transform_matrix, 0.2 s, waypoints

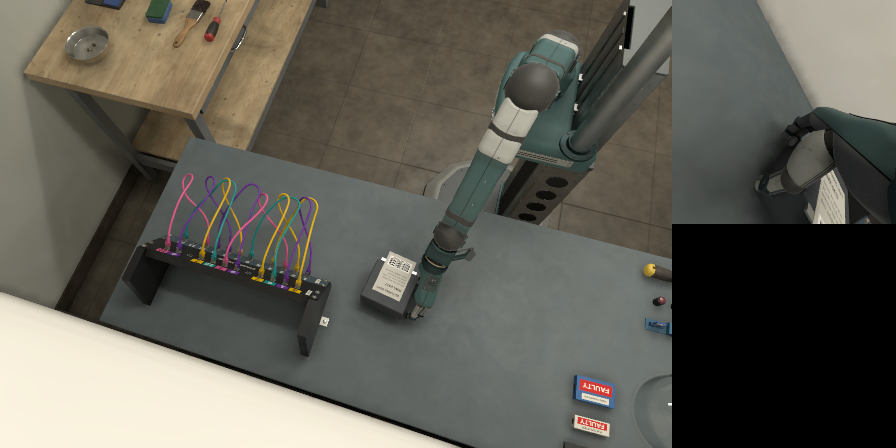R 225 624 867, 27 3 -96, -8 100 0, 68, tips 22 6 125, 21 89 126, 4 89 125. Base. Camera 280 937 2090, 16 -34 -93, -95 -31 -5
matrix: -0.960 -0.080 0.267 0.225 -0.076 0.997 0.025 0.624 -0.268 0.004 -0.963 0.867; gripper: 0.068; thumb: 0.022 0.006 0.125; index: 0.021 0.089 0.126; middle: 0.004 0.089 0.125
base: 0.000 0.000 0.000

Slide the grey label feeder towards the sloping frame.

matrix: -0.955 -0.083 0.284 0.239 -0.078 0.997 0.028 0.623 -0.285 0.005 -0.959 0.865; gripper: 0.070; thumb: 0.015 0.004 0.125; middle: 0.004 0.090 0.125
base: 0.000 0.000 0.002
